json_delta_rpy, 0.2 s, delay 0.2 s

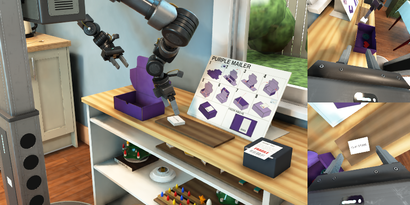R 442 -306 81, 32 -12 -94, -36 -93 0, 99. L 500 116 182, -2 -85 -53, -100 2 0, 44. Base. Camera -579 -1349 634, 62 71 -34, 75 -66 -1

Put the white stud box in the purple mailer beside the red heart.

{"right": {"position": {"x": 5.4, "y": -4.8, "z": -22.3}, "rotation": {"roll": 0.0, "pitch": 0.0, "yaw": -0.7}}}
